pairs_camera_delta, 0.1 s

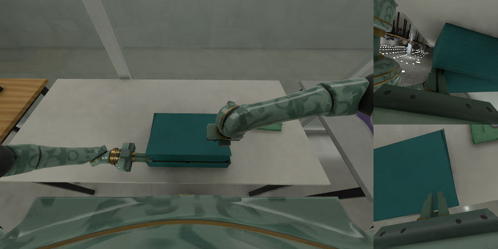R 123 57 564, 1 32 95, 100 1 -1, 11. L -157 144 613, 99 9 13, 0 -83 55, 2. Base. Head 0 57. Camera 691, 0 -54 -84

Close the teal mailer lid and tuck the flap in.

R: position x=-36 y=+11 z=+5 rotation rx=+0.0 ry=-0.1 rz=+0.1 | L: position x=+0 y=+1 z=+2 rotation rx=+0.8 ry=-0.2 rz=-0.4 grip=-2 | base forward=+0 left=+0 turn_left=+0.0 | head pan=+0.0 tilt=-0.1
